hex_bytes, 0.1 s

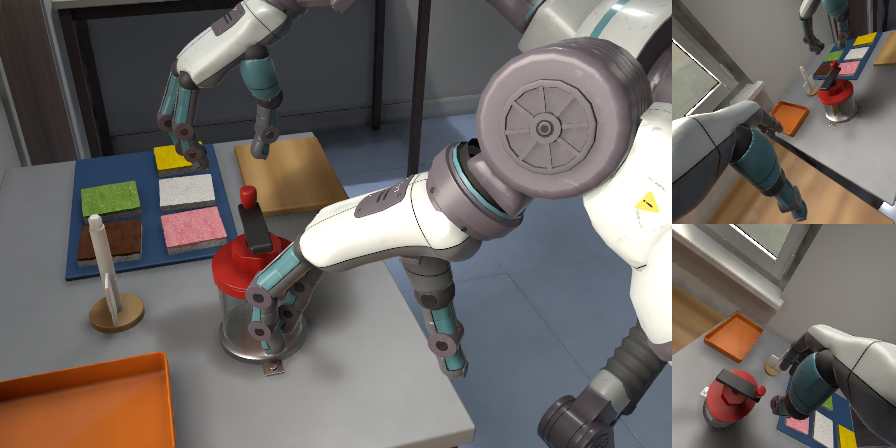R -123 361 693, 0 100 1, -96 0 -27, 48, tips 22 24 153, 30 92 155, 6 92 155. L 23 382 399, 0 100 -1, 96 0 -28, 119, tips 22 14 152, 30 -130 154, 6 -130 154. Base. Camera 599, 0 56 83, 100 0 0

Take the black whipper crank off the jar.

8D77D18228008008009F480080080080080080080080080082F8187EA7FA7ED8E6000800800800800800800800800800800800800
